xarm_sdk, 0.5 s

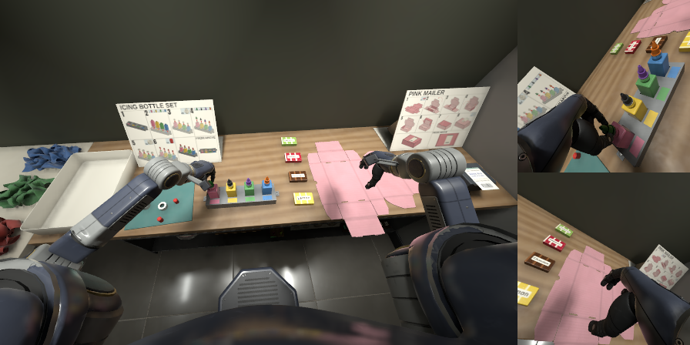R 410 -402 217, 0 0 -100, 97 -26 0, 68, tips 15 5 125, 24 88 125, 6 89 125, -10 41 66, -21 39 60. L 474 159 133, 0 0 -100, -89 46 0, 5, tips 16 -32 124, 16 -59 125, 7 -45 63, -10 -43 56, -22 -42 51. Base. Camera 105 -6 711, 57 -4 -82, -7 -100 0
right.set_servo_cartesian([410.0, -401.6, 216.8, 179.9, 0.0, 75.1])
right.set_gripper_position(603)
right.move_thumb(14.7, 5.4, 124.6)
right.move_index(23.7, 88.1, 125.0)
right.move_middle(6.2, 88.7, 125.1)
right.move_ring(-10.4, 40.6, 65.8)
right.move_little(-21.2, 38.7, 60.0)
left.set_servo_cartesian([474.3, 158.5, 132.8, 180.0, 0.0, -117.5])
left.set_gripper_position(47)
left.move_thumb(15.5, -31.6, 124.2)
left.move_index(16.0, -59.0, 125.0)
left.move_middle(6.7, -44.7, 62.6)
left.move_ring(-10.4, -42.6, 55.9)
left.move_little(-22.1, -42.1, 50.8)
base.move(0.0, 0.0, 0.0)

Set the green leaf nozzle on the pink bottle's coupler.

right.set_servo_cartesian([410.0, -401.6, 217.0, 179.9, 0.0, 75.1])
right.set_gripper_position(602)
right.move_thumb(14.8, 5.7, 124.5)
right.move_index(23.8, 88.6, 125.0)
right.move_middle(6.3, 88.6, 125.1)
right.move_ring(-10.4, 40.6, 65.9)
right.move_little(-20.9, 38.7, 60.1)
left.set_servo_cartesian([474.3, 158.5, 129.1, 180.0, 0.0, -117.5])
left.set_gripper_position(0)
left.move_thumb(16.9, -42.6, 121.2)
left.move_index(17.5, -49.7, 121.7)
left.move_middle(6.6, -44.7, 62.5)
left.move_ring(-10.6, -42.9, 55.6)
left.move_little(-21.5, -41.7, 51.1)
base.move(0.0, 0.2, 0.0)
